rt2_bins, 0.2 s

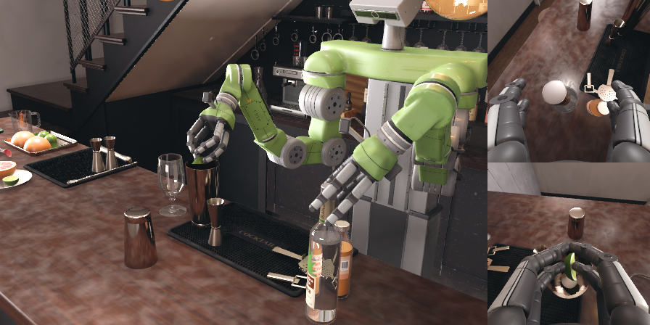R 590 -229 218, 75 15 -64, 20 -98 0, 0, tips 18 -6 146, 18 7 146, -18 12 147, -18 -13 147. L 673 218 251, 32 -54 -78, -91 -40 -10, 126, tips 18 74 147, 18 -74 147, -18 -74 147, -18 74 147. Camera 1421 677 639, -70 -63 -34, -67 74 0

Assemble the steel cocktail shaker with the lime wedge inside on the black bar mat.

0 128 128 128 128 128 128 255 128 122 129 128 133 129 128 133 129 128 123 129 128 128 128 128 128 128 0 128 128 128 128 128 128 128 128 128 128 128 128
